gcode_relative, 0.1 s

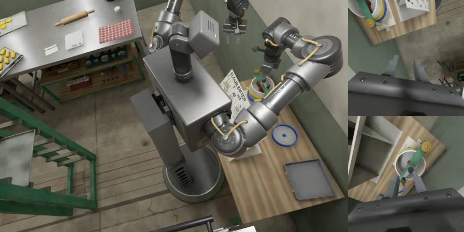R 510 8 279, -1 0 -100, 86 52 -1, 36. L 478 246 347, 1 0 -100, -70 72 0, 40. Base. Camera -109 -432 1154, 10 48 -87, 87 -46 -15

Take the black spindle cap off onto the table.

T1 G91 G1 X2.6 Y0.2 Z-10.6
